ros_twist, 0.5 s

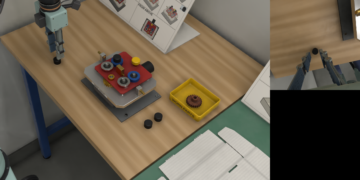R 398 313 58, 0 1 -100, 12 -99 -1, 34. Base. Camera 56 -583 939, 40 52 -75, 83 -56 6

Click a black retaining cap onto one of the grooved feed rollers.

twist: {linear: {x: -0.003, y: -0.001, z: -0.030}, angular: {x: 0.00, y: 0.00, z: 0.00}}
gripper: {position: 0.034}
cmd_vel: {linear: {x: 0.000, y: 0.000}, angular: {z: 0.000}}
